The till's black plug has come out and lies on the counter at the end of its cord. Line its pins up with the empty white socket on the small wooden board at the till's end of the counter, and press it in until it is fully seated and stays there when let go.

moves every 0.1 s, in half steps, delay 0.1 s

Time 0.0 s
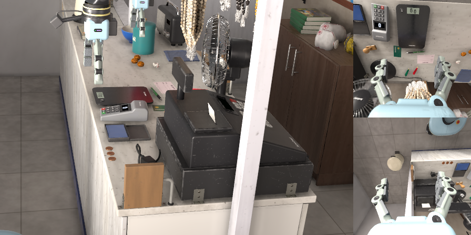C524 R461626589500600500476500597104e396537557 L475656787500600500475500597104e399607767

hold
R500504500 L498504500
R500518500e500518500 L498518500e500518500
R498536500e500538500 L500536500e500536500
R498550502e500550500 L500552500e500548500
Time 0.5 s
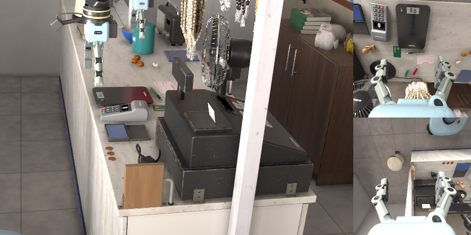C524 R461628589500600500476500597104e396537557 L475659787500600500475500597104e398608767

R500552500e504544503 L500552500e500548500
R500550500e504544503 L500550500e500546500
R500546500e502546500 L500546500e500546500
R498538502e496550497 L500538500e500546500
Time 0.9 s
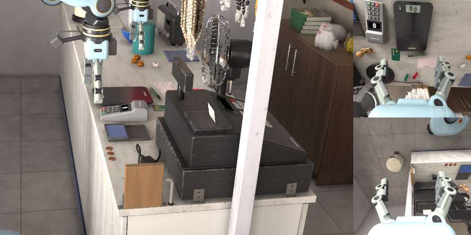C524 R461639589500600500476500597104e396547557 L475670787500600500475500597104e398617767

R500524500e491546494 L498524500e500538500
R500508500
hold
hold
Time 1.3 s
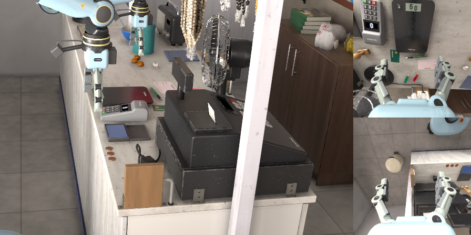C524 R461643589500600500476500597104e395555557 L475674787500600500475500597104e399625767

hold
L500500500
hold
hold
R501502496500502498500
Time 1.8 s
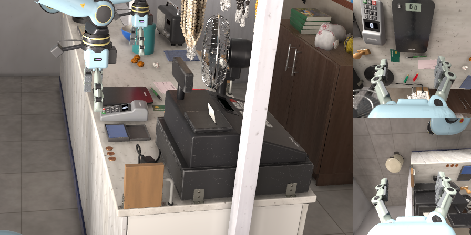C524 R461643589500600500476500597104e396554557 L475674787500600500475500597104e399624767

R502506490499504496500
R505512485499504496500
R505518481499506494500
R510522479497508491500
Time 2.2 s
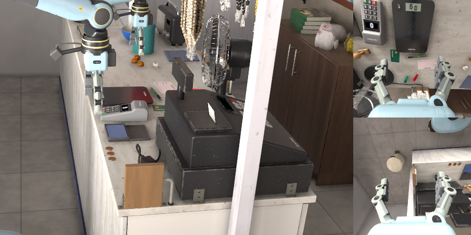C524 R462645587503600499478501598104e394559555 L475674787500600500475500597104e399624767

R510528477497512491500
R512532474496512489500e484564489
R514538476496516487500e475586490
R516542478496518487500e472598495
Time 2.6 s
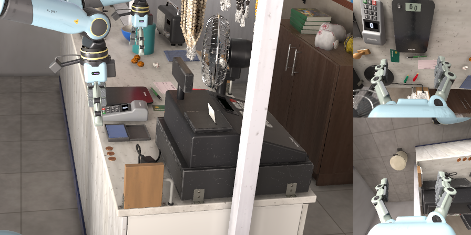C524 R465651582509600497486504599104e390570553 L475674787500600500475500597104e399624767

R515548480496520487500e477602502
R516554486496522487500
R519558493494524485500
R520560501494528485500
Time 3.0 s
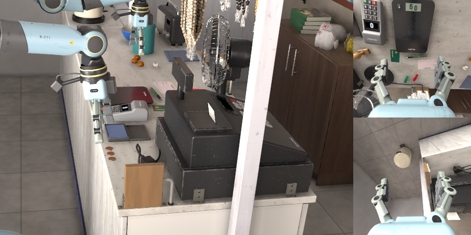C524 R468661578517598493501507600104e385591553 L475674787500600500475500597104e399624767

R520562513496530485500
R522562526496532485500
R524560538498534486500
R526554551498536486500
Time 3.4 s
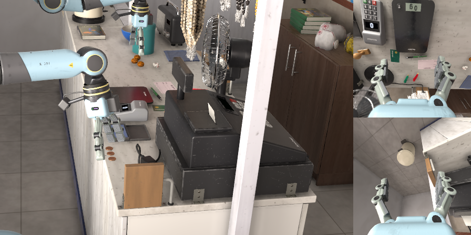C524 R472674581524596486523508597104e383615562 L475674787500600500475500597104e399624767

R526548563498538486500
R524544575500538486500
R523536585500536486500
R522526591500536488500
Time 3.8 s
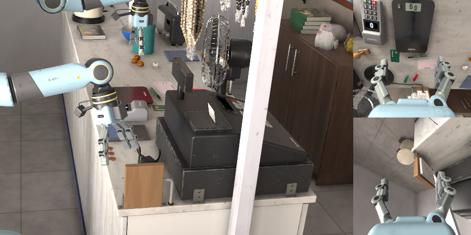C524 R478684594529594479548505587104e385637581 L475674787500600500475500597104e399624767

R519516596502534488500
R516508600502532490500
R510498601501530492500
R508490601501530492500
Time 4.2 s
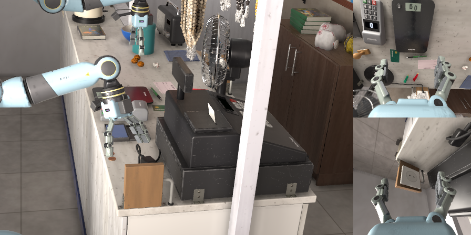C524 R482687613530592473568500574104e388650606 L475674787500600500475500597104e399624767

R506484596503528492500
R503480592503524494500
R500476585503522494500
R497474577501520494500
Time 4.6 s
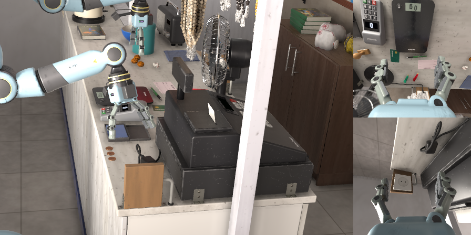C524 R483684632528591469580495559104e391654629 L475674787500600500475500597104e399624767

R497474566501516496500
R497478556500512498500
R497480544502510498500
R497484532502508498500
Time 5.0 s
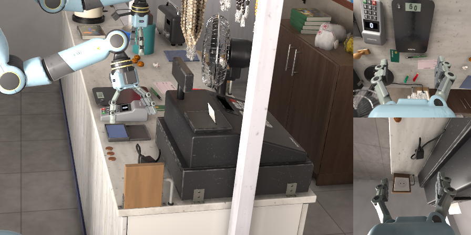C524 R482679645527590467586492550104e393652645 L475674787500600500475500597104e399624767

R496488522500506498500
R498494510
hold
hold
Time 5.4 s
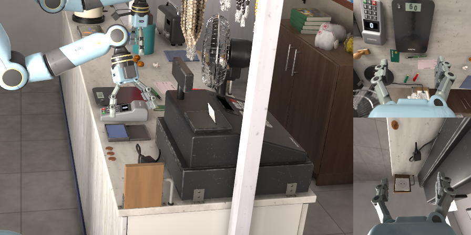C524 R482677649527590466588491547104e393651651 L475674787500600500475500597104e399624767

hold
hold
R502514502500500500460
R508530503500500500460
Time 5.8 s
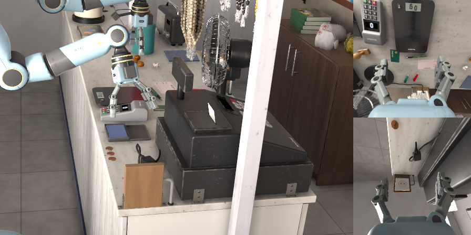C524 R482677649527590466588491547104e393651651 L475674787500600500475500597104e399624767

R513552504500500500460
R520566503500500498460
R522580502500500498470
R526584500
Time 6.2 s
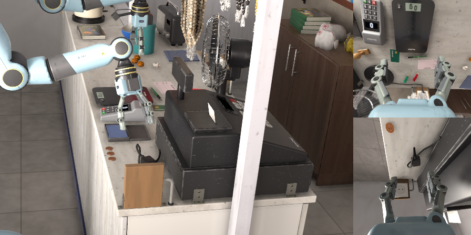C524 R485689650527590466588491547064e393651650 L475674787500600500475500597104e399624767

R525582496498498498500
R526572492
R522556489
R518542487500500498500
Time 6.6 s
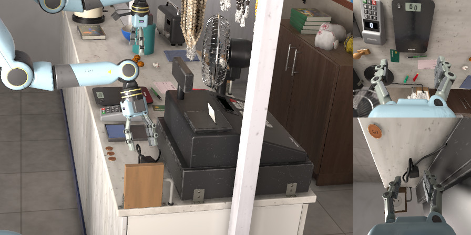C524 R491705648528589464588492547055e397650649 L475674787500600500475500597104e399624767

R514532488
R510524487
R510518489
R507512493
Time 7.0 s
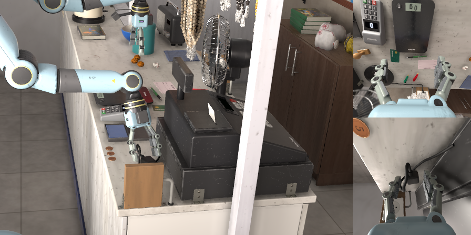C524 R494711646528589464588491547055e401648647 L475674787500600500475500597104e399624767

R505506497
hold
hold
R498500500500500500465
R498500500
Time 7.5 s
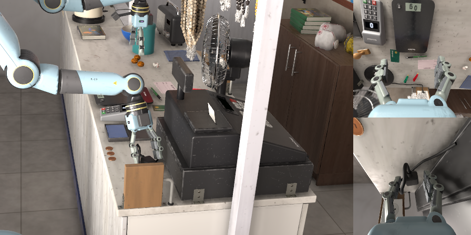C524 R495713645528589465588491547055e402648646 L475674787500600500475500597104e399624767

hold
hold
hold
hold
hold
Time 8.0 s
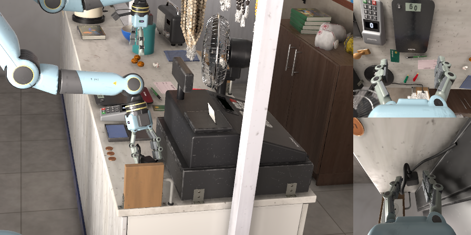C524 R494713645528589465588491547046e402648646 L475674787500600500475500597104e399624767

hold
hold
hold
hold
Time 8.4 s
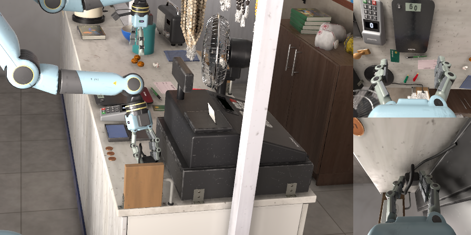C524 R494713645528589465588491547035e402648646 L475674787500600500475500597104e399624767

hold
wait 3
R498480500505500497500
R496460497511498496500
R493436491515490492500
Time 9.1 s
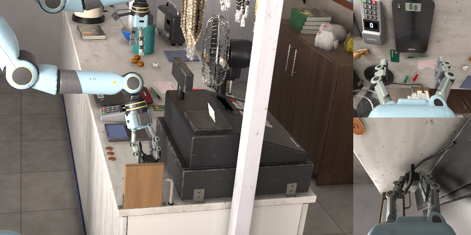C524 R494710645529590466588489547035e401648646 L475674787500600500475500597104e399624767

R488424486518478491500
R486430484514460488500
R485446481508446487500
R485464477500438486500
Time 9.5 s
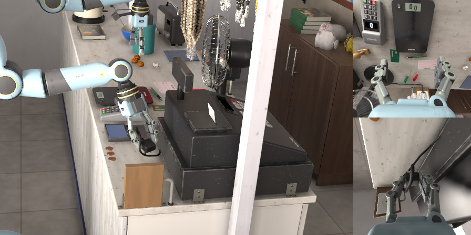C524 R492697644541590485575476562035e393653637 L475674787500600500475500597104e399624767

R488470474494438485500
R487476467490438484500
R486478463486440484500
R486482473490438486500
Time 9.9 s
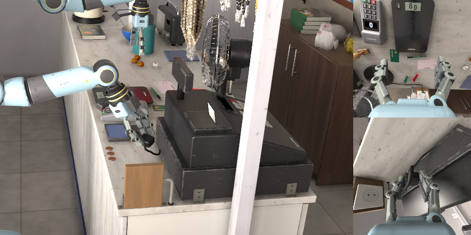C524 R490693641552585505539471587035e384655621 L476674787499600500475500597104e399624767

R492486476486438486500 L496498501
R494486475484438485500
R492488472482438485500 L496498499
R493490468482440487500
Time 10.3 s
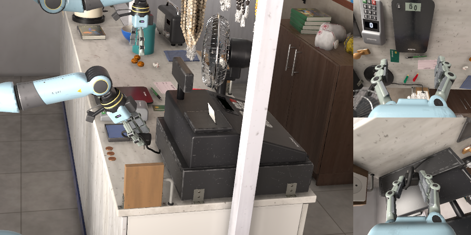C524 R489691639553581525494475597035e381653607 L475674787499600500475500597104e399625767

R493492468480440487500
R495492469480440487500
R495494469478440488500
R495494469475442490500
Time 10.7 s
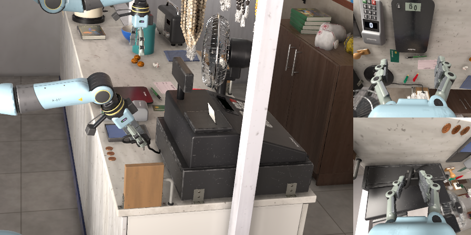C524 R488691635546580538451487586035e383648597 L475674787500600500475500597104e399625767

R497494469473442491500
R499496469473442493500
R501496470470444495500
R499496469466446498500
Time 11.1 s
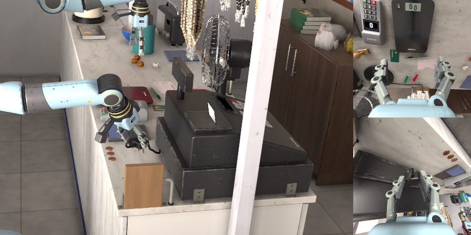C524 R487692631532585542419501559035e389645595 L475674787500600500475500597104e399625767

R501498472462448500500
R500500474459450501500
R500500478459454503500
R501500482463464504500 L498498498
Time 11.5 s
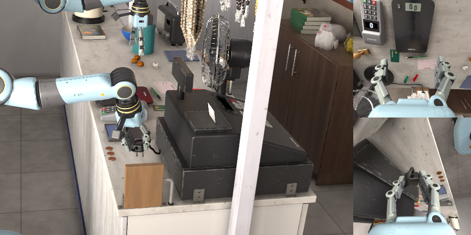C524 R487692627518594528404511524035e397644600 L475674787500600500475500597104e399625767

R500498486471474503500
R500498490484486501500
R499498496
R498498498498500500500
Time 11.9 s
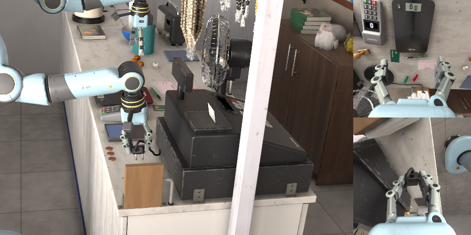C524 R488693625512598514401512507035e402644607 L475674787500600500475500597104e399625767

hold
hold
R501498496488498498500
R501500492476496496500 L500498500
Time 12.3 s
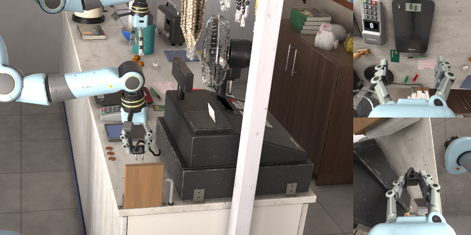C524 R488693625512598513401512506035e402644607 L475674787500600500475500597104e399625767

R502504488460494495500
R501508484448494495500
R501508482440494496500
R501508480436492497500
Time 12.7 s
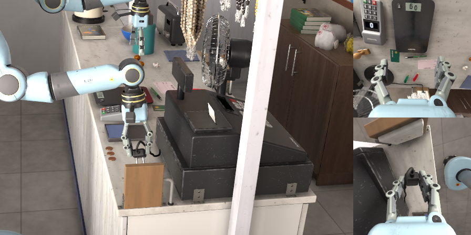C524 R488694622515598485401515498035e402647616 L475674787500600500475500597104e399624767

R501510480433492501500
R501512480433494501500
R501514480433494503500
R502514478434494505500
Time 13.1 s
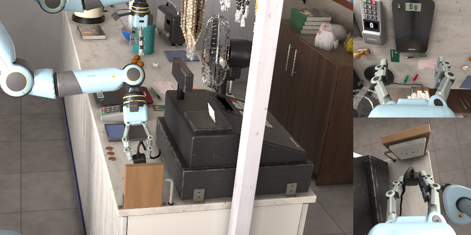C524 R489697618516582444401510488035e401649633 L475674787500600500475500597104e399624767

R503512480436496506500
R503510482442496507500
R503508482455496505500
R503504480469498503500
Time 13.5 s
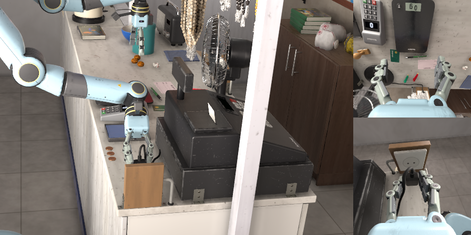C524 R490700614514552416401499483035e407645644 L475674787500600500475500597104e399624767

R503502484486500502500
R500500490 L498498500
hold
hold
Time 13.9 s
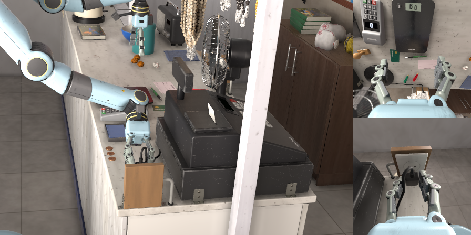C524 R490700612514544411402496483035e412641646 L475674787500600500475500597104e399624767

hold
R497500491
R496498485502500500500
R495498481
R497498479
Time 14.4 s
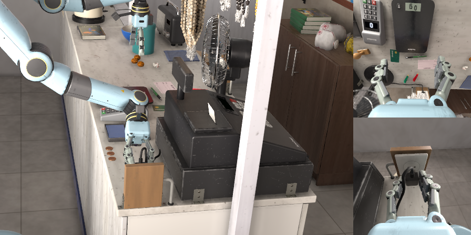C524 R490700611514544411402496482035e411642646 L475674787500600500475500597104e399624767

R500498478
R500498476
R500498476 L498498498
R501500484
